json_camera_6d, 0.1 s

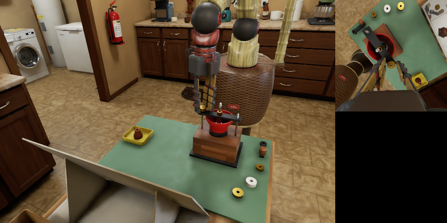R 122 -23 743, 5 86 51, -85 31 -43, 34. Camera 1399, -5 -86 -51
{"arm": {"position": [0.122, -0.023, 0.743], "rotation": [0.531, 0.411, -0.741, -0.846, 0.309, -0.435], "gripper": 0.034}}

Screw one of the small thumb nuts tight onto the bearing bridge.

{"arm": {"position": [0.122, -0.023, 0.742], "rotation": [0.877, 0.209, -0.433, -0.478, 0.470, -0.742], "gripper": 0.034}}
